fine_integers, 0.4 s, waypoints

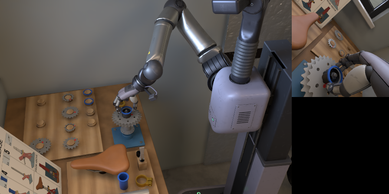R 429 -93 157, 1 -3 -100, 100 -7 1, 38, tips 13 15 105, 20 65 105, 5 65 106, -8 35 52. Base. Camera 459 861 1044, -8 -75 -65, -99 11 -1
42913,-9318,15688,22789,21233,-185,3776,1276,1467,10464,2013,6510,10533,502,6496,10558,-809,3471,5205,0,0,0

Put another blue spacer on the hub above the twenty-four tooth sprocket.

43008,-9357,15202,22661,21301,-277,2310,1289,1861,10379,1998,6337,10522,501,6330,10535,-807,3473,5196,23,1,-1
